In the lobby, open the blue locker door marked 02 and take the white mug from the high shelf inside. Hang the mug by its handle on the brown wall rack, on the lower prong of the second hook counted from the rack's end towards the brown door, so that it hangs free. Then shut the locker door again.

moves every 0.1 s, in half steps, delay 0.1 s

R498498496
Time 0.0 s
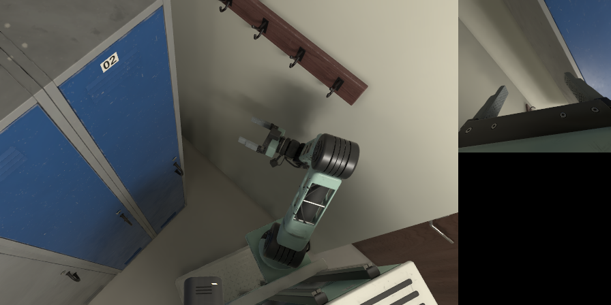C570 R539815386411507545456464418110e587730331

R499494498
R499480498e500482500
R499462498e500464500
R498448496e498450496
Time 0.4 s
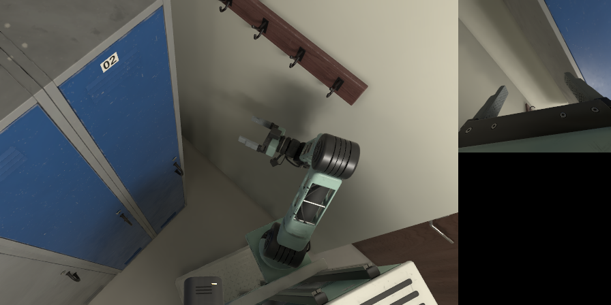C570 R539811386411507545456464418110e587726331

R498444496e497450493
R498448496e498452495
R500452496e500454500
R501460497e503460507
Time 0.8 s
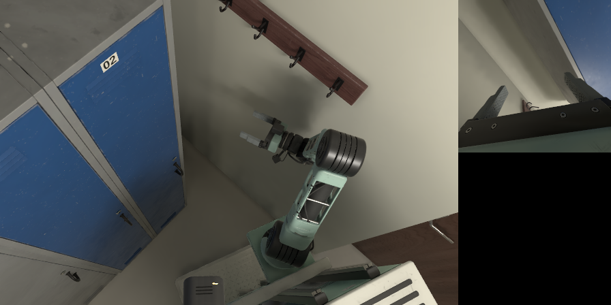C570 R539800386411507545456464418110e586716330

R499474498e506470513
hold
hold
hold
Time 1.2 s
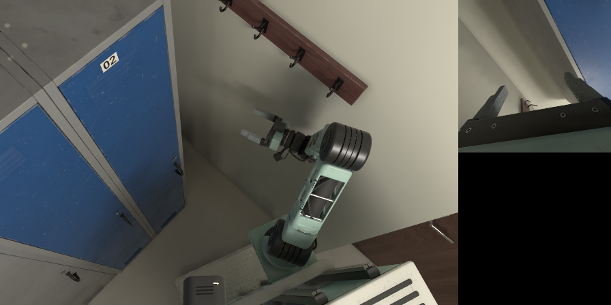C570 R539798386411507545456464418110e587713332

hold
R498496496
R497496497
R481498498494502492500
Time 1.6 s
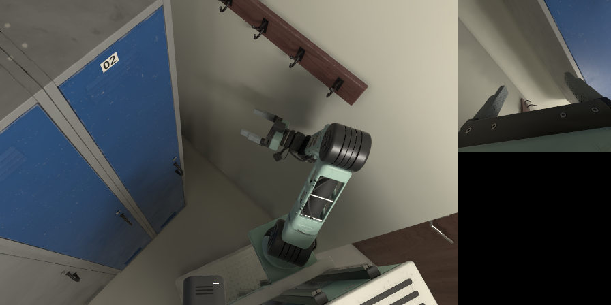C570 R539797386411507545456464418110e587713331

R461498500488506483500
R442498502482510475500
R432500505480512472500
R427500505477512469500
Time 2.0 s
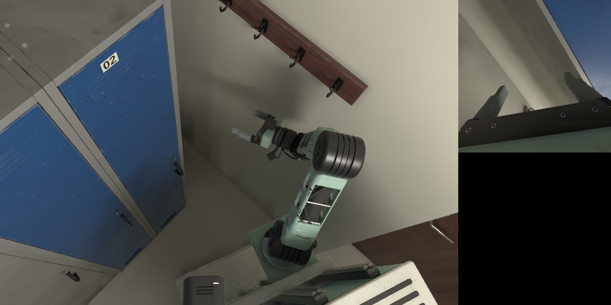C570 R529797387416525548446463425110e577706321

R429502504477512469500
R435500503479512472500
R448500502483510477500
R470498501491506484500
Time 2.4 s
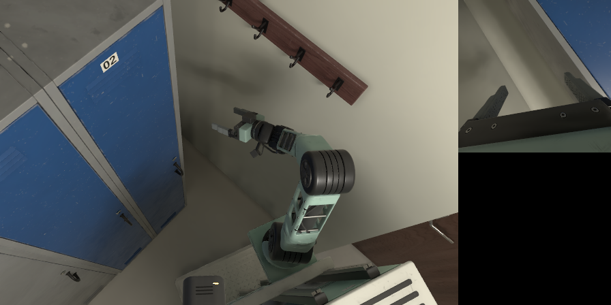C570 R516798388428549549432464435110e569702310

R487498500497502493500
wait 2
R501498497
R501500497
R499510494499496494500
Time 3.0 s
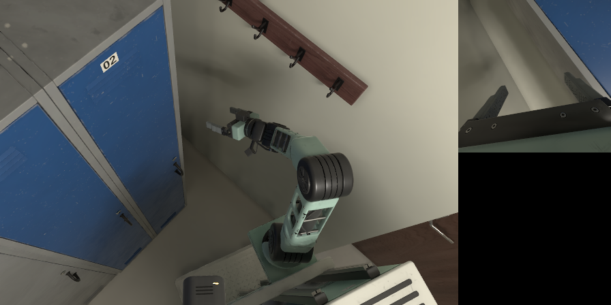C570 R515798388429550549432465436110e569701308

R500532485500490485500
R500558476499482474500
R502584466500472462500
R506604455503462453500
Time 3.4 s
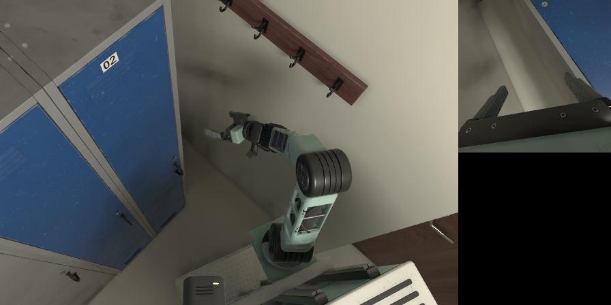C570 R515809385433562540435476428110e568703313

R513620446506452445500e493524562
R523628439508440439500e492530570
R533634437509428434500e487538578
R541634440515416432500e480546582
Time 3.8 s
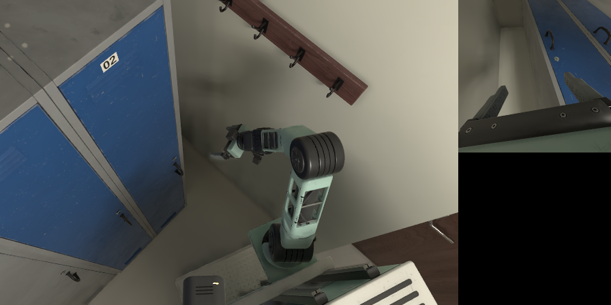C570 R519834373451585520464502407110e566709327

R547628448520406434500e475552584
R545618460524396436500e470560584
R538608472526390442500e466568584
R522600486531384448500e460576582
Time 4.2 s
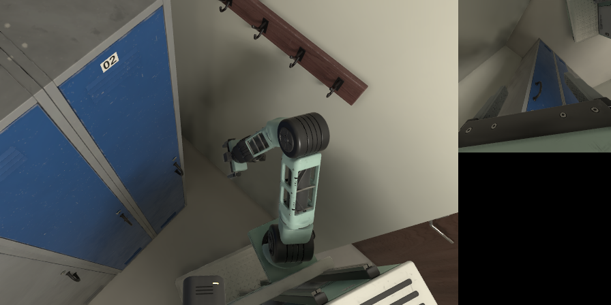C570 R528859366482598511538517409110e561721344

R501588497535380456500e455582575
R478574506538380463500e454584567
R455564507540386471500e455586560
R431554503542390481500e457590555
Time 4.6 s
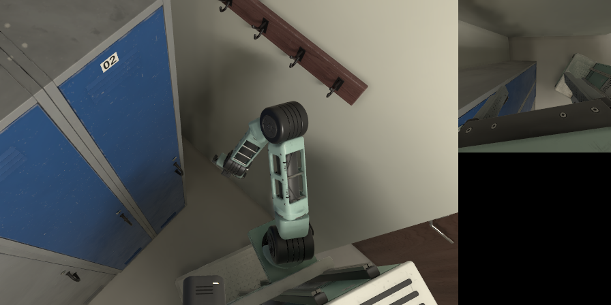C570 R525875366493596528595515473110e553738359

R414542495542398490500e460588547
R405530484540408497500e463586539
R403520476540420501500e466582531
R407512470536432508500e470576525
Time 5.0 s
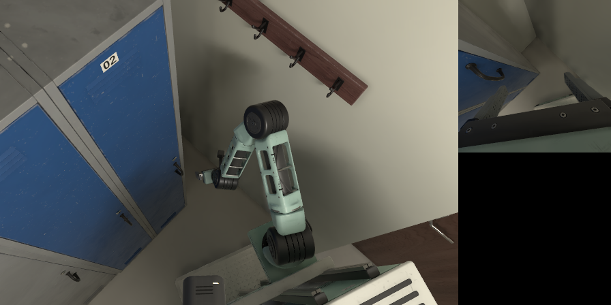C570 R506883364473586543591508541110e544755367

R417502468534444511500e473566519
R430496466529454511500e477558513
R443494467524466509500e483546510
R460494474517476508500e490536507
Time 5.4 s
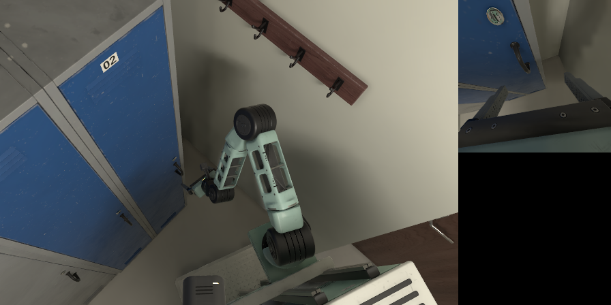C570 R492883358453575547572501570110e539767370

R475494483510486507500e495524504
R490496492504494505500
hold
hold
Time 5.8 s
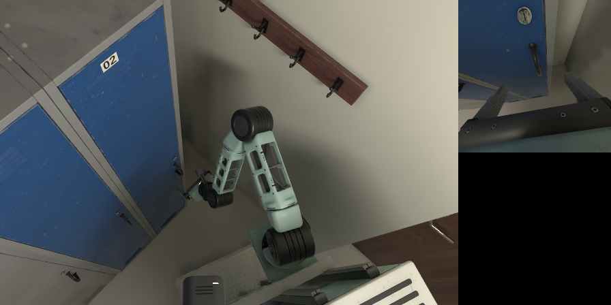C570 R488882356447571547567500574110e539770370

hold
hold
R500498496
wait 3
R493512510500500500475
